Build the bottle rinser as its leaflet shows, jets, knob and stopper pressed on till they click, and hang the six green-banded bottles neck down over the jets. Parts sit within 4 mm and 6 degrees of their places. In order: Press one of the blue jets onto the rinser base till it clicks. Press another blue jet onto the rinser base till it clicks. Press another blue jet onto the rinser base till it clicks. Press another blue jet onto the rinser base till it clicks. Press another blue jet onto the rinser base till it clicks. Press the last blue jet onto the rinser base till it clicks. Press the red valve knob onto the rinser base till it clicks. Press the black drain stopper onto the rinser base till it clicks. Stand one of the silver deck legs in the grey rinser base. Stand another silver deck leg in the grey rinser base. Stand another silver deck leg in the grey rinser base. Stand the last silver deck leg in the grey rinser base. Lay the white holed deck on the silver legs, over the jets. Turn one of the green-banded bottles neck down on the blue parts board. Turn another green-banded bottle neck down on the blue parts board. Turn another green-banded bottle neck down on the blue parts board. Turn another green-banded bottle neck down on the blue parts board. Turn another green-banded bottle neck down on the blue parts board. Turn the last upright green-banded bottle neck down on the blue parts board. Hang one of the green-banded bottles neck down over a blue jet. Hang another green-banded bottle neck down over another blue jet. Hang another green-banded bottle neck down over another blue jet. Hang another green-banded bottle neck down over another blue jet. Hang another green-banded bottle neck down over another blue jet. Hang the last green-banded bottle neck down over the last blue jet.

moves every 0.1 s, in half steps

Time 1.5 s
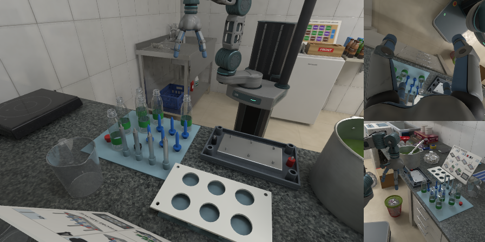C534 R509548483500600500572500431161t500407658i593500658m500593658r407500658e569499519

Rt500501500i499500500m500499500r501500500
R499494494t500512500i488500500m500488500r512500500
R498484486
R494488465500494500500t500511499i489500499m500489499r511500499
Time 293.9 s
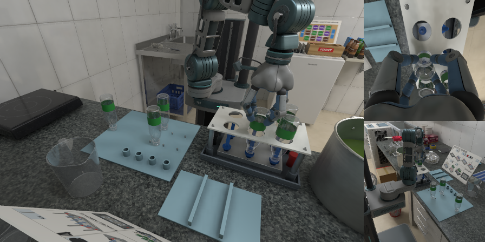C534 R560571368500600500596500527044t500469657i532500657m500531657r469500657e528492431

Rt500499500i501500500m500501500r499500500
R500500500t500497500i503500500m500503500r497500500
Rt500495500i505500500m500505500r495500500
Rt500492500i507500500m500507500r493500500
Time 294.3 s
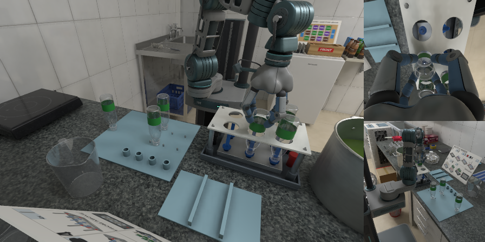C534 R560571368500600500596500527050t500466657i534500657m500534657r466500657e528492431

Rt500495500i505500500m500505500r495500500
hold
R500496500t500497500i503500500m500503500r497500500
R500484500
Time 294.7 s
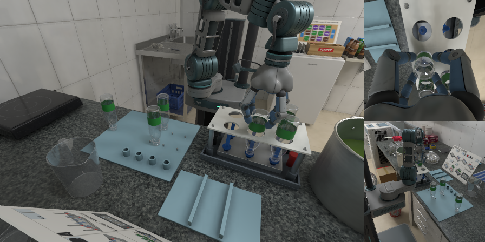C534 R560571368500600500596500527060t500460657i539500657m500540657r461500657e528492431

R498468500
R490448503
R475436507
R436454518500506500500
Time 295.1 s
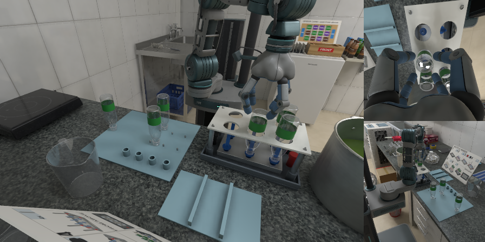C534 R558561369500600500596500527064t500458657i541500657m500541657r459500657e526491434

R397482527502512500500
R373498534502516500500
R367502534500520500500
R369504536500522500500
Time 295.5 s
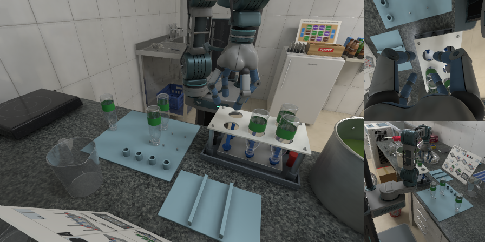C534 R534559375500600500599500516065t500458657i541500657m500541657r459500657e515490445

R367506536500522500500
R367506534502524502500
R369504534502524502500
R369504536500522502500
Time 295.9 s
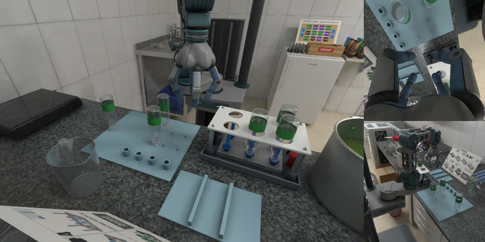C534 R506560383500600500600500499065t500458657i541500657m500541657r459500657e507490455

R371504536500520500500
R383504533500516500500
R398508527500512502500
R426524519500508502500
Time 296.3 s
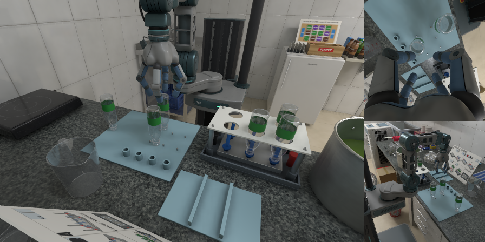C534 R481562390501600500599499487065t500458657i541500657m500541657r459500657e502490459

R453536512
R478538505500502502500
R494528501
R500516500
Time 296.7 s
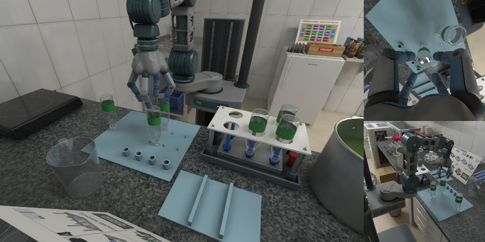C534 R475569391500600500599500485065t500458657i541500657m500541657r459500657e500490458

R500506500
R500502500
hold
hold
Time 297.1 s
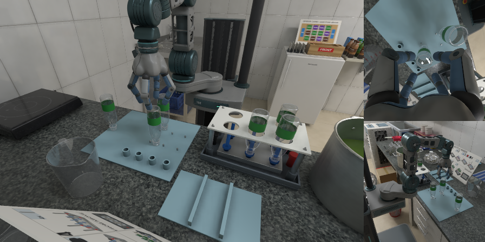C534 R475569391500600500599500485065t500458657i541500657m500541657r459500657e500490458

R502514500
R500530500
R500544500e487502494
R500548500
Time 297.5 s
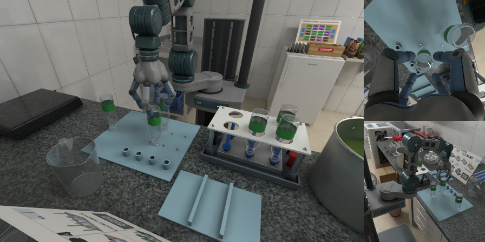C534 R475576391500600500599500485065t500458657i541500657m500541657r459500657e498490456

R498542500
R500530500t500505500i495500500m500495500r506500500
R500516500t500511500i489500500m500489500r512500500
Rt500511500i489500500m500489500
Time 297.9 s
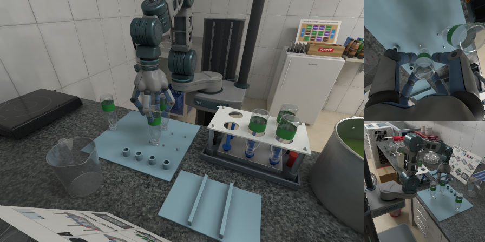C534 R475582391500600500599500485051t500465657i535500657m500535657r466500657e497491455

Rt500511500i489500500m500489500r512500500
Rt500499500i499500500m500499500r502500500
Rt500502498i495500497m500495497r506500497
R500498500t500504497i492500496m500492496r509500495
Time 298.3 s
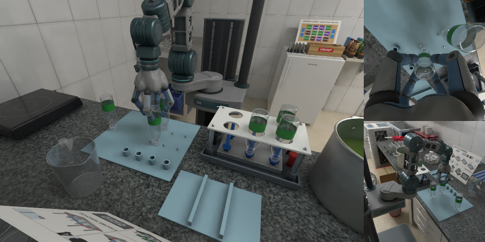C534 R475582391500600500599500485045t500468657i532500657m500532657r469500657e497491455

R500486500r508500496
R504468500t500504499m500493498
R518452500
R536440498
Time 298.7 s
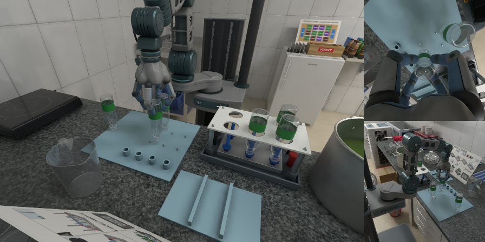C534 R477574391500600500599500485044t500469656i532500657m500532657r469500657e498490457

R566434496
R590432495
R606432495
R610430494
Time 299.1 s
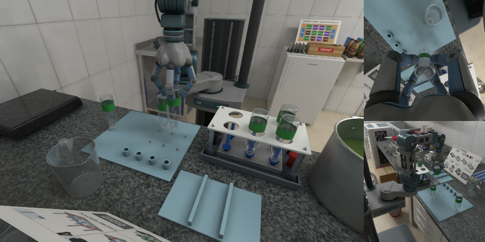C534 R496560390499600499599500485044t500469656i532500657m500532657r469500657e504490462

R612430494
R614432494502498498500
R618438494502488500500
R620448493502476500500
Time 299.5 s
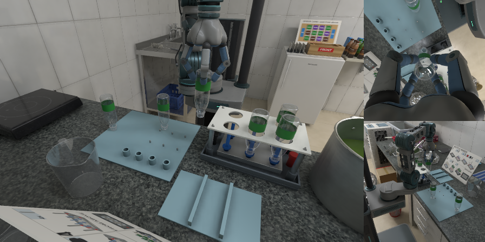C534 R520546389500600500600500491044t500468656i532500657m500532657r469500657e509490461

R624464491500466500500
R628478492500462500500
R632484492502462500500
R630486494502466500500
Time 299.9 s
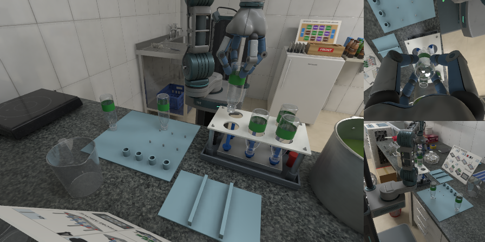C534 R546541387499600500599501517044t500468656i532500657m500532657r469500657e515490452

R620490493500472498500
R602494495500478498500
R576508497500486498500
R554522497500492498500
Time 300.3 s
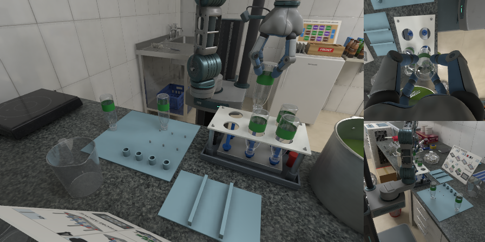C534 R566541386500600500595500530044t500469656i532500657m500532657r469500657e524490444

R526526499
R508522499
R500514500
hold
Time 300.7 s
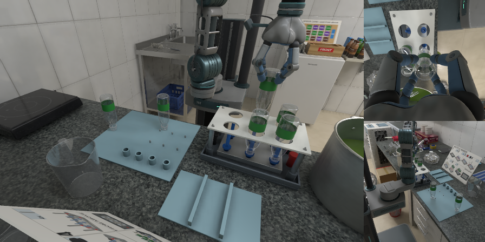C534 R568545386500600500595500531044t500469656i532500657m500532657r469500657e525490443

R500502500
hold
hold
hold
R498516500
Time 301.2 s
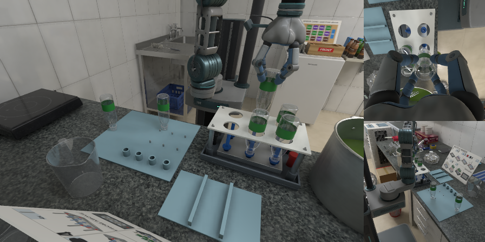C534 R568545386500600500595500531044t500469656i532500657m500532657r469500657e525490443

R498536498
R498550500500500500500
R500558500
R500562500
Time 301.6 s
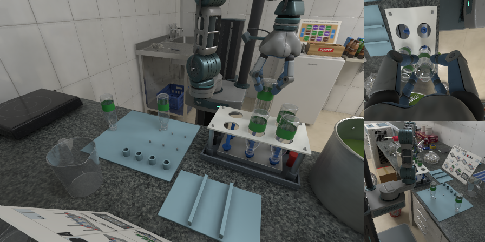C534 R568555386500600500595500531044t500469656i532500657m500532657r469500657e524490443

R500562500
R498558500
R498550500
R500540500
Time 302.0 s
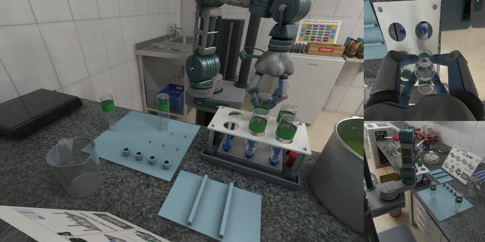C534 R568567386500600500595500531044t500468656i532500657m500532657r469500657e524490442

R500528502t500503499i495499498m501495498r505499498
R500516502t500501500i498500500m500498500r502500500
Rt500499500i501500500m500501500r499500500
Rt500497500i503500500m500503500r497500500
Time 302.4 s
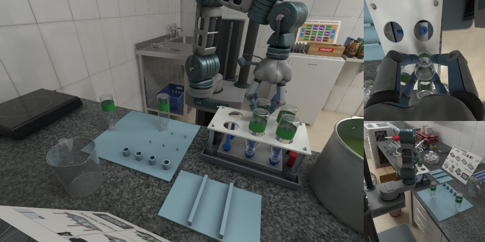C534 R568571386500600500595500531046t500468657i532500657m500532657r469500657e525490442

Rt500495500i505500500m500505500r495500500
hold
Rt500497500i504500500m500504500r495500500
Rt500498500m500503500
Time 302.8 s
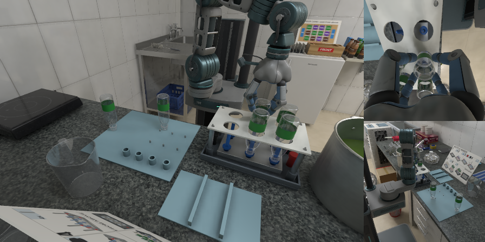C534 R568571386500600500595500531056t500463657i538500657m500537657r463500657e525490442

R500496500t500496500i504500500m500504500r495500500
R500484500
R498466500m500503500
R488446503t500499500
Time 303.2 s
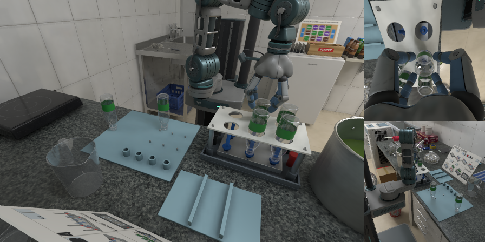C534 R568567386500600500595500531063t500459657i541500657m500541657r459500657e524490442

R469436510500502500500
R430454525500508500500t500499500
R394482537500514500500e429502561
R373500546502520500500
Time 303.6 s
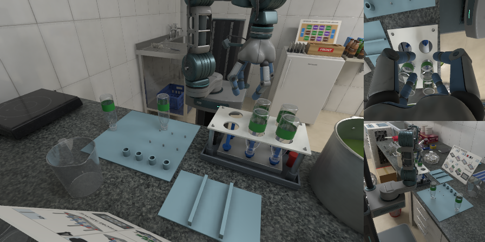C534 R551559392500600499597500524064t500458657i541500657m500542657r459500657e515490452

R365504547502524500500
R367504547502528502500t500500501
R369504548500530502500
R367506549500530502500
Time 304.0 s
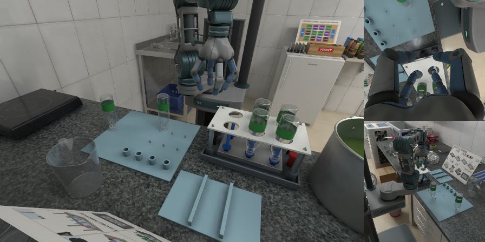C534 R523560402500600499600500504065t500458658i541500657m500542657r459500657e503492469

R367506547502528500500
R369504546502528500500
R371504546500526502500
R378504543500522502500
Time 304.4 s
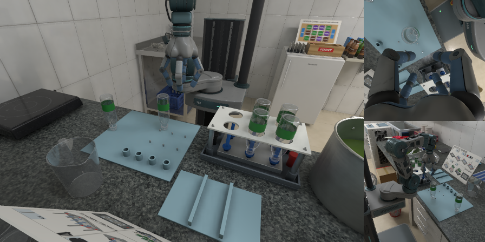C534 R496561412501600499599499485065t500458658i541500657m500542657r459500657e503493483

R392508538500516502500
R421522526500510502500
R448536517
R475536507
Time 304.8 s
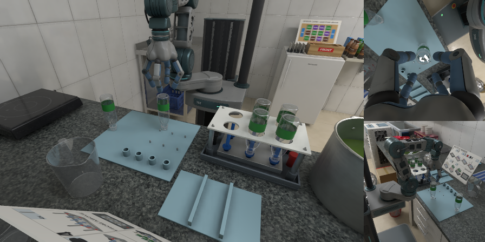C534 R481566418501600500598499479065t500458658i541500657m500542657r459500657e504492486

R492530503
R500518500500502502500
R502508498
hold
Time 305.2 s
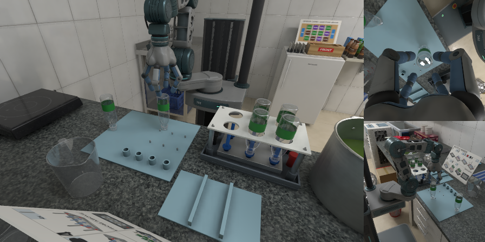C534 R481570418500600500598500478065t500458658i541500657m500542657r459500657e503492485

hold
hold
R500514500
R500528500
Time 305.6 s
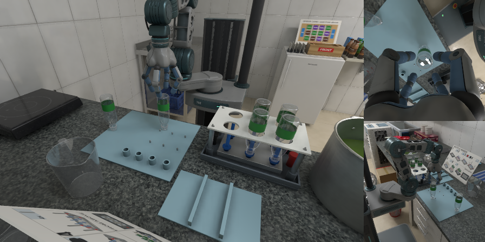C534 R481572417500600500598500478065t500458658i541500657m500542657r459500657e503492485

R502542500
R502548500
R500542500
R500528500t500507499i495500500m500495500r505500500
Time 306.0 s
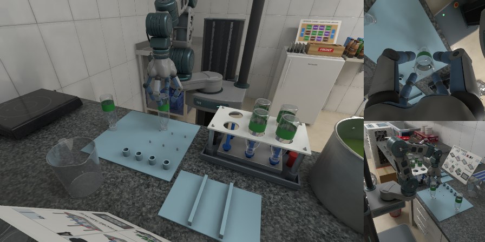C534 R481580417500600500598500478064t500458658i541500657m500542657r459500657e502491482

R500514502t500513499i489500500m500489500r511500500
Rt500512500i489500500m500489500r511500500
Rt500511500i489500500m500489500r511500500
R500500500t500499500i499500500m500499500r501500500
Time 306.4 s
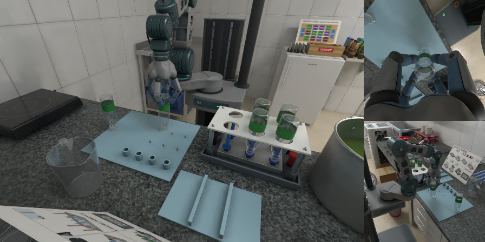C534 R481581418500600500598500478045t500470658i532500658m500534658r468500658e502491482

Rt500502498i495500498m500494497r504500498
R500500500t500505497i491500496m500490496r508500496
R500484500i492500496m500491496
R502466498500498500500t500505498
R517448488i493500497
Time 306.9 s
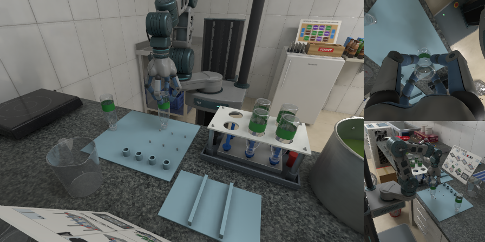C534 R481578417500600500598500478045t500470657i532500657m500533657r469500657e503491483

R535436476500494500500
R559428458500488500500
R580424446502482500500
R593422438502476500500
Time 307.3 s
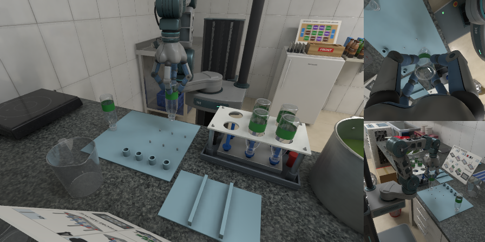C534 R492563410500600500599500486044t500470657i532500657m500533657r469500657e503492481

R599424433502472500500
R602430431500472500500
R606438428500470500500
R610446428500470500500
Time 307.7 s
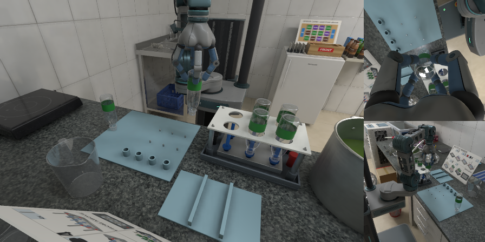C534 R513549396500600500600500506044t500470657i532500657m500533657r469500657e504491467

R610454426500472500500
R602464431500478500500
R593476436500482500500
R575496451500488500500
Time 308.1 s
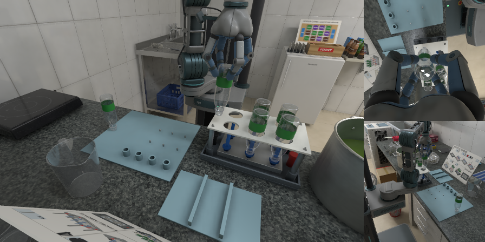C534 R534541382500600500597500523044t500470657i532500657m500533657r469500657e513490449

R554512463
R530522480498498498500
R511524493498498498500
R500518500
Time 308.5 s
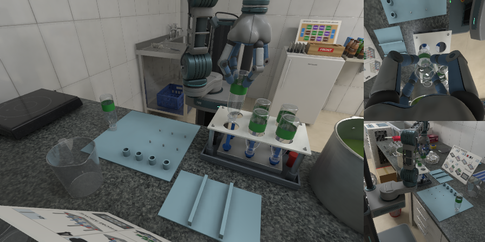C534 R542544377500600500597500526044t500470657i532500657m500533657r469500657e517490443

hold
R500502500
hold
hold
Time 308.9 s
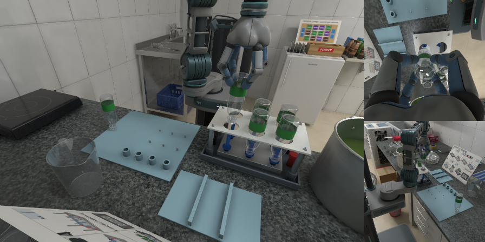C534 R542545377500600500597500526044t500470657i532500657m500533657r469500657e516490443

R500516500e492502497
R500536498e488502497
R498552498e490502499
R500560500
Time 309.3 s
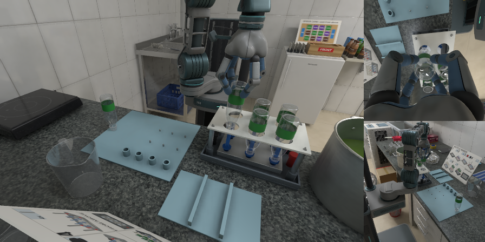C534 R541554376500600500597500526044t500470657i532500657m500533657r469500657e515490443

R500562502
R500560500
R500556500
R500552500
